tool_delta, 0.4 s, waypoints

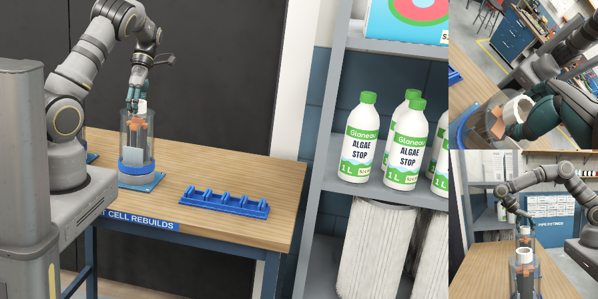R -212 425 1365, 0 100 0, -23 0 -97, 44, tips 13 11 104, 18 68 105, 3 68 105. Base. Camera 657, 3 37 93, 100 -8 0

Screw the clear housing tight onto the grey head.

R500500501501499553485t502530492i499479496m500487497 B500500500
